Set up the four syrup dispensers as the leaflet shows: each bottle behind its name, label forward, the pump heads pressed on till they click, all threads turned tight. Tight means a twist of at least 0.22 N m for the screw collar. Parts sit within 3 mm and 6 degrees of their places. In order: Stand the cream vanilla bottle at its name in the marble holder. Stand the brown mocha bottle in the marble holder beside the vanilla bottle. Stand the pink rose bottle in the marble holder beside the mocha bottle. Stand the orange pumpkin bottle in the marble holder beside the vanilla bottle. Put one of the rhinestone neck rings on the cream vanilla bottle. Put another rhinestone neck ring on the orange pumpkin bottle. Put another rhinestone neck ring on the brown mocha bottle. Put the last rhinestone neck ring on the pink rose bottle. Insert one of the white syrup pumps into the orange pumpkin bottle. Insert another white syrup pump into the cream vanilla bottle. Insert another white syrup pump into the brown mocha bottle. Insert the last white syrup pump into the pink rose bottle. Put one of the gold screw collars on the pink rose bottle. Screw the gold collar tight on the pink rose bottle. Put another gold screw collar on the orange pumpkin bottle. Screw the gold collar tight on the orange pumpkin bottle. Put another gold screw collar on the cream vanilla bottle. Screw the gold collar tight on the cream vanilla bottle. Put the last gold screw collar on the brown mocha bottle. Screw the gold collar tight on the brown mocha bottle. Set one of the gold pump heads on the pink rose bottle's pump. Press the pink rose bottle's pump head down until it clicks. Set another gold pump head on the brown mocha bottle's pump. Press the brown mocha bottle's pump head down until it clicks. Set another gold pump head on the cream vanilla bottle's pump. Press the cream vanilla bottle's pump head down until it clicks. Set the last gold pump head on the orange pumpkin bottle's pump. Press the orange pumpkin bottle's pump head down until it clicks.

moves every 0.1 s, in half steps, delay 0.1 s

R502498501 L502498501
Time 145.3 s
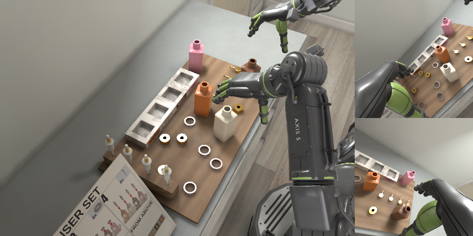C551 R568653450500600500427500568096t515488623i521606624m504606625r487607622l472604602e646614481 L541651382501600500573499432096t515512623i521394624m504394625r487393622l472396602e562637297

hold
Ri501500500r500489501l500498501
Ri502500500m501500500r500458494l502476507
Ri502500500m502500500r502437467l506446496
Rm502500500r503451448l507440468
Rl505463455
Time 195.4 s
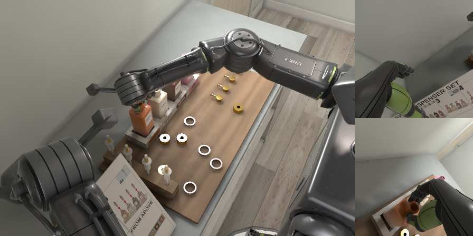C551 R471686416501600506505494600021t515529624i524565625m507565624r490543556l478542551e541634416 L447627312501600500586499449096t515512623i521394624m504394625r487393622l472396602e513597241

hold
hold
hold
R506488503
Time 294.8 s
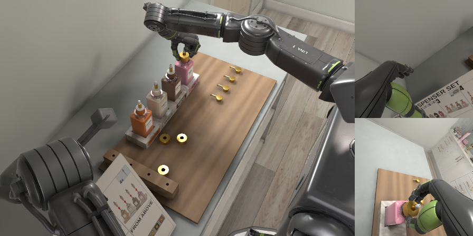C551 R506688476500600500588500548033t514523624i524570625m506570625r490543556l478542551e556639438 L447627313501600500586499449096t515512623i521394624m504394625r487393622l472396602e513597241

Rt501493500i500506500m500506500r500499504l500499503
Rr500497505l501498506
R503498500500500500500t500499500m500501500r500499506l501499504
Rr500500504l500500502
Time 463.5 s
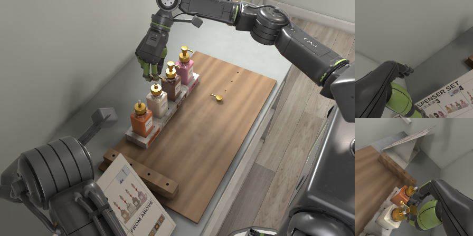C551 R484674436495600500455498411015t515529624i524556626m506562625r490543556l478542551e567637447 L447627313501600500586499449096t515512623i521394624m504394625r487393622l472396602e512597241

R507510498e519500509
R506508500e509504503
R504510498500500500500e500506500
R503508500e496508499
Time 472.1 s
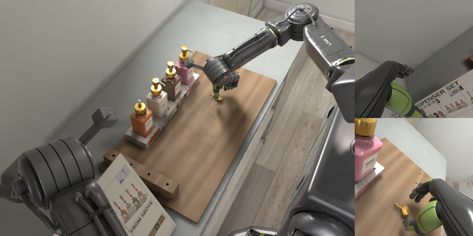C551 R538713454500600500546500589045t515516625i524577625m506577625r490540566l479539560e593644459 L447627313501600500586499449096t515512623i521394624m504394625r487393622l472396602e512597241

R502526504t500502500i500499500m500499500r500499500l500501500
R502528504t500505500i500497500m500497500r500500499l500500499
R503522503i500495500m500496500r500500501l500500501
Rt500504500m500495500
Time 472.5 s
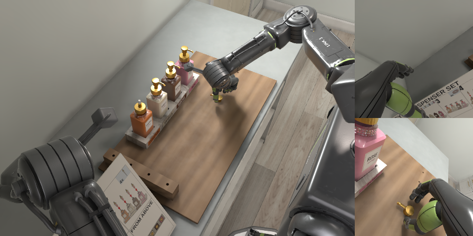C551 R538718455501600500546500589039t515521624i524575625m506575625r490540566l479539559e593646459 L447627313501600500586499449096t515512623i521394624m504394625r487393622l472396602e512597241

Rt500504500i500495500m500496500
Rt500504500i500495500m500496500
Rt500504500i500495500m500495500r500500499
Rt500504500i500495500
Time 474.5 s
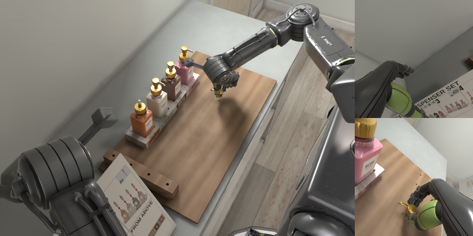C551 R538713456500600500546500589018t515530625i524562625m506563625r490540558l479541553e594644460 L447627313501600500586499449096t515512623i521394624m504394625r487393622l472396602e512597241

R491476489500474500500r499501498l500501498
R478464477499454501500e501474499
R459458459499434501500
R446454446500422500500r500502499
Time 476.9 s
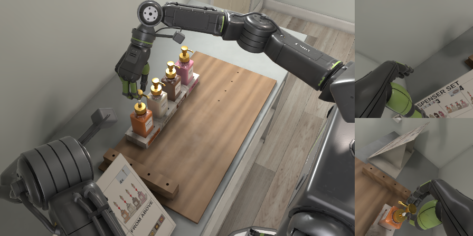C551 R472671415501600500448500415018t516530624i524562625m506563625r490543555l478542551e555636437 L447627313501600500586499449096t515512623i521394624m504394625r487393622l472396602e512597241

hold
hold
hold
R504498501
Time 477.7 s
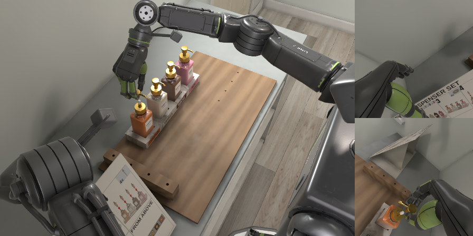C551 R471672416499600499452499412017t516530624i524561625m506563625r490543555l478542551e553637434 L447627312501600500586499449096t515512623i521394624m504394625r487393622l472396602e512597241

R507508504496506502500
R507508501497508503500
R507508501497508503500
R506508503496506502500
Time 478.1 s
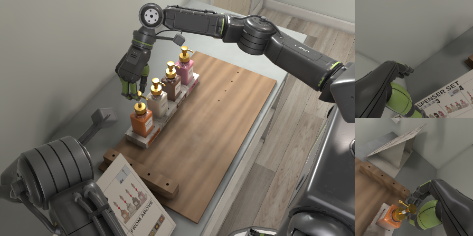C551 R471674417497600497447496415017t516530624i524561625m505563625r490543555l478542551e556639438 L447627313501600500586499449096t515512623i521394624m504394625r487393622l472396602e512597241

R504508501496504502500
R504508501
R504508501
R503508500
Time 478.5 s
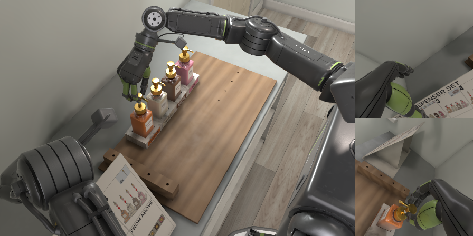C551 R472676417496600495445494417017t516530624i524561625m505563625r490543555l478542551e558641440 L447627313501600500586499449096t515512623i521394624m504394625r487393622l472396602e512597241

R503508500
R504510501
R504512501t500517494
hold
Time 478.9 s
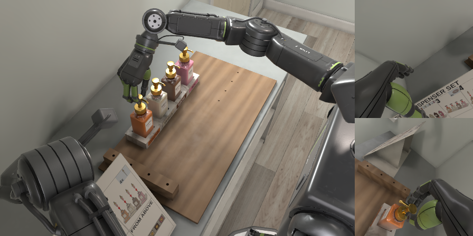C551 R472678417496600495445493417017t516530624i524561625m505563625r490543555l478542551e558642440 L447627312501600500586499449096t515512623i521394624m504394625r487393622l472396602e512597241

R501498501
hold
hold
R504498501
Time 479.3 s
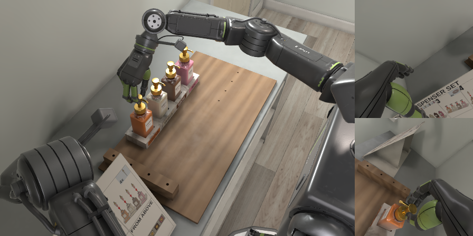C551 R472678417496600495445494417017t515531624i524561625m505563625r490543555l478542551e558642440 L447627313501600500586499449096t515512623i521394624m504394625r487393622l472396602e512597241

hold
hold
R503502500500498500500
R503504500500494500500
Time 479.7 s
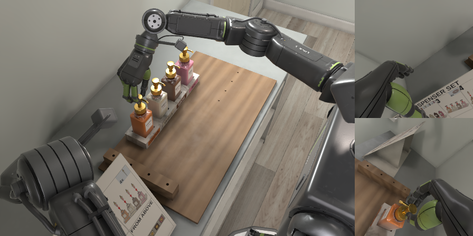C551 R472678417496600495445494416016t515531624i524561625m505563625r490543555l478542551e558642440 L447627312501600500586499449096t515512623i521394624m504394625r487393622l472396602e512597241

R504506501500494500500
R503508503501496501500
R501504501
R501500501500498500500t500512497i499493498m500494498
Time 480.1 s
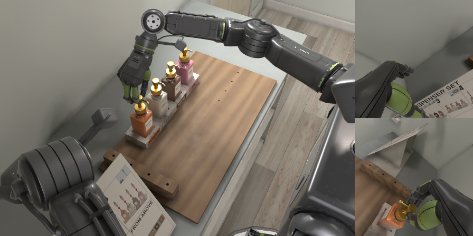C551 R472678417496600495448494415016t515531624i524561625m505563625r490543555l478542551e557643439 L447627312501600500586499449096t515512623i521394624m504394625r487393622l472396602e512597241

R503498503t500504499i500498499m500498499
Rt500499500i500501500m500501500
Rt500497500i500503500m500503500
Rt500495500i500505500m500505500
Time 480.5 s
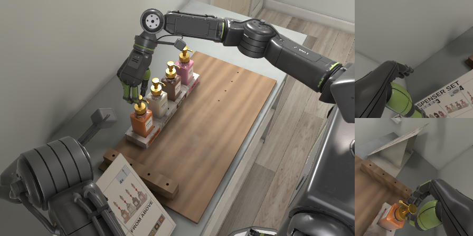C551 R472678417496600495449494414020t515529624i524562625m505565625r490543555l478542551e557643439 L447627313501600500586499449096t515512623i521394624m504394625r487393622l472396602e512597241

hold
Rt500498500m500502500
Ri499503500r500498504l500498504
Rm501500500r500499503l500499503
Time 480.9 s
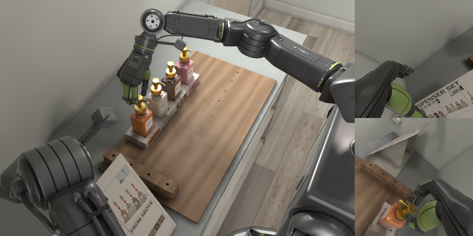C551 R472678417496600495449494414028t515525624i524567625m505569625r490543556l478542551e557643439 L447627313501600500586499449096t515512623i521394624m504394625r487393622l472396602e512597241

Rt500499500m501501500r500498506l501498506
hold
Rl500500503
R503496500r500500502l500500502
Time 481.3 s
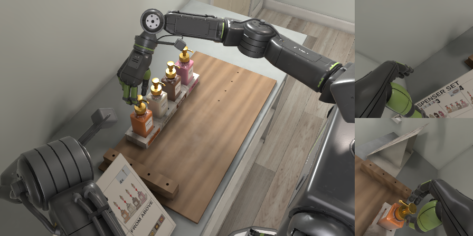C551 R472678417496600495449494414030t515524624i523569625m506569625r490540562l479539557e557643439 L447627312501600500586499449096t515512623i521394624m504394625r487393622l472396602e512597241

R503484500r500500502
R503472500501500499500t500504500i500496500m500496500r500500503l501500502
R500472503506500497500
R497478506508500494500t500504500i500496500m500496500
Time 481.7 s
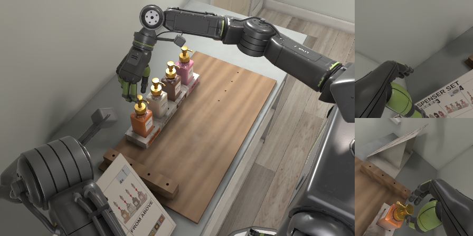C551 R472675417497600496449495414026t515526624i523567625m506568625r490540565l479539559e556641438 L447627313501600500586499449096t515512623i521394624m504394625r487393622l472396602e512597241

R500488506507500496500t500504500i500496500m500496500
Ri500496500m500496500
R504500501t500503500i500496500m500496500
R504500501t500503500i500496500m500496500
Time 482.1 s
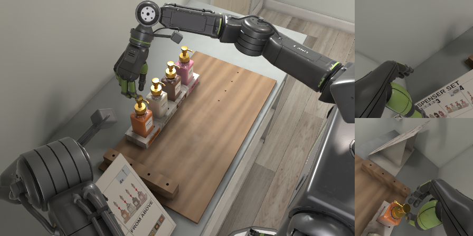C551 R471673418500600500449500414017t515530624i523562625m506562625r490540566l479539560e554638436 L447627312501600500586499449096t515512623i521394624m504394625r487393622l472396602e512597241

R504502501t500504500i500496500m500496500
Rt500504500i500496500m500496500
R503500500t500504500i500496500m500495500
R503500500t500504500i500495500m500495500
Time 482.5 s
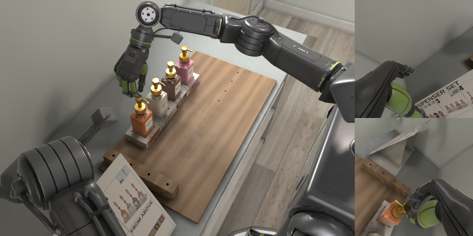C551 R471674418500600500449500414007t516535624i524557625m506557625r490540566l479539560e554638436 L447627313501600500586499449096t515512623i521394624m504394625r487393622l472396602e512597241

Rt499504500i500495500m500495500
Rt499504500i500495500m500495500
Rt500504500m500497500
Rt500504500
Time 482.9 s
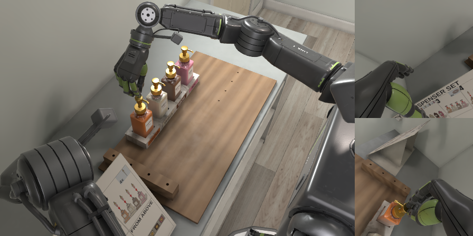C551 R471674418500600500449500414000t515539624i524552626m506551625r490540566l479539560e554639436 L447627313501600500586499449096t515512623i521394624m504394625r487393622l472396602e512597241

R504500501t501505499i499497499m500497499l500500499
R504504501t501511496i498494498m499494497r500500498l500500498
R503508500r500500497l501500497
R503510500t500503499i500498499m500498499r500500497
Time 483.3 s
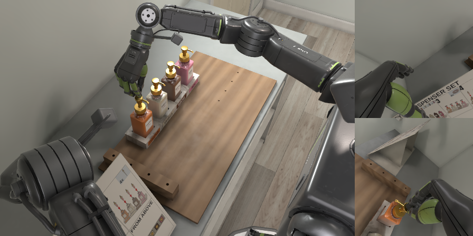C551 R471675418500600500449500414000t515542624i523550625m506550625r490540564l479540558e554639436 L447627312501600500586499449096t515512623i521394624m504394625r487393622l472396602e512597241

R504512498r500500497l500500498
R504516501r500500497l500500498
R503520503r500501498
R503524503t501510497i499497499m499496499l500501499
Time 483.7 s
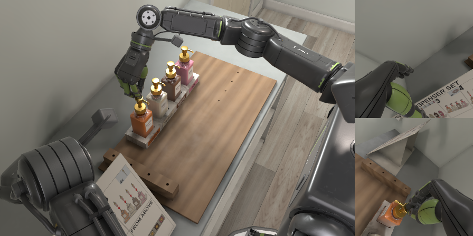C551 R471676418499600500449499414000t515541624i523549625m506549625r490540561l479540555e554640436 L447627312501600500586499449096t515512623i521394624m504394625r487393622l472396602e512597241

R504528504t501511496i499496499m499496498r500501499l500501499
Rt501507498i499497500m500497499
hold
Rr500500501l500500501
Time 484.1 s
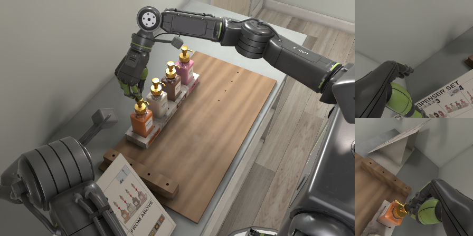C551 R471677418499600499449499414000t514541625i523547625m506549625r490541560l479541554e554641436 L447627312501600500586499449096t515512623i521394624m504394625r487393622l472396602e512597241

Rt501506498i500501500m500500499
R506516503t501507498r500500502l500499502
R506498503t501508498m500499500
R506476503t502511496i500499499m499497499l501500500
R508442497500506500500r500500499l501501498e506466503
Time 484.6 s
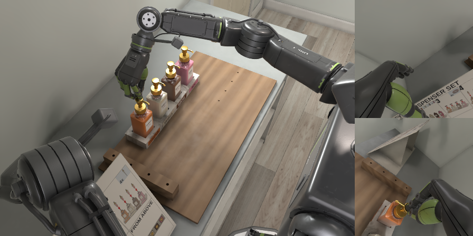C551 R471677418499600500449500414000t514540625i523547625m506550624r490541562l478540556e554641436 L447627313501600500586499449096t515512623i521394624m504394625r487393622l472396602e512597241

R521418490500516500500t502509497i501502500m500498498
R538428481501530499500t501498500i502509502m501508501r499500500l500499500
R549448475500542500500t501478502i504528504m501524503r500500502l501499503
R559458470500552500500t501467501i502537501m501533501r500500502l500498503
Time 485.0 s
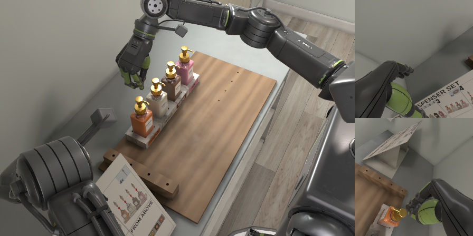C551 R475663416500600500438500421000t514541624i524549625m506551625r490541561l479540555e559633441 L447627312501600500586499449096t515512623i521394624m504394625r487393622l472396602e513597241

R570462464499564499500t500468499i500533499m500531499r500500502l500499503e579458545
R572466458499568499500t500481498i498519497r500500502e574448532
R570468458500562500500i498509498m499508499e556452517
R556472467500550500500i499503499r500500502l500500501e537456505
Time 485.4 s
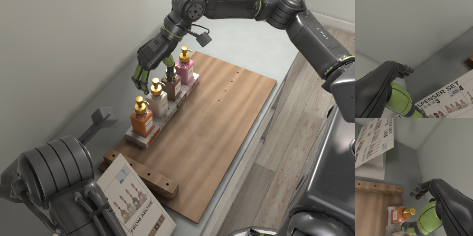C551 R488655408500600501410500456065t515507625i525587627m507588625r490541564l479539558e576625450 L447627313501600500586499449096t515512623i521394624m504394625r487393622l472396602e512597241

R536482479499534499500
R521490490499520499500r500499501
hold
hold
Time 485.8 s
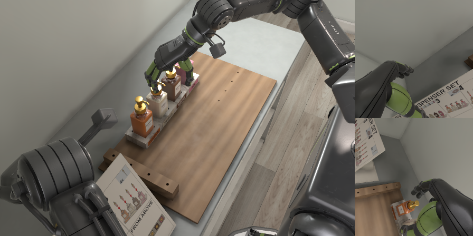C551 R497651403499600501401500483071t515504624i524590626m506590625r490541566l478539559e582618451 L447627312501600500586499449096t515512623i521394624m504394625r487393622l472396602e512597241

hold
R504498498
hold
hold
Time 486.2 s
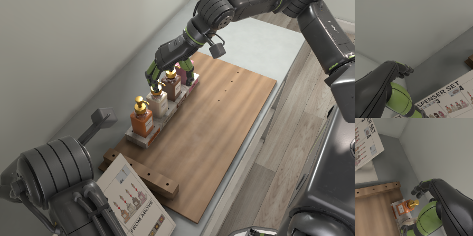C551 R497651403500600500401500483071t515504624i524590626m506590625r490540566l478539559e582618451 L447627313501600500586499449096t515512623i521394624m504394625r487393622l472396602e512597241

hold
hold
hold
hold
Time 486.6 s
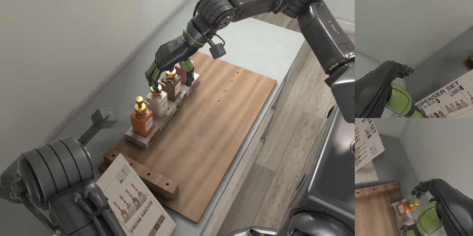C551 R497651403500600501401500483071t515504624i524590626m506590625r490540566l478539559e582618451 L447627313501600500586499449096t515512623i521394624m504394625r487393622l472396602e512597241

hold
hold
hold
hold
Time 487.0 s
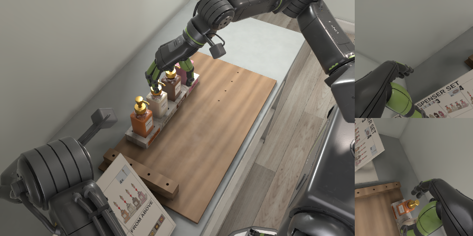C551 R497651403500600500401500483071t515504624i524590626m506590625r490540566l478539559e582618451 L447627313501600500586499449096t515512623i521394624m504394625r487393622l472396602e512597241

done
